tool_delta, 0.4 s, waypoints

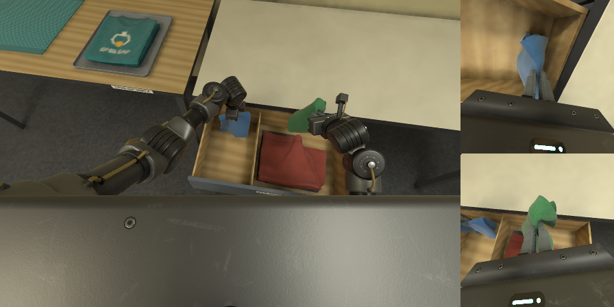R 307 590 411, 0 64 77, 98 -13 11, 7. L 17 716 507, 4 97 25, 17 -25 95, 8. Base. Head 0 66. Camera 867, 0 91 41, 100 0 0

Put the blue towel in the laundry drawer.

R500500500500500500498 L509345547479500500498 E501500
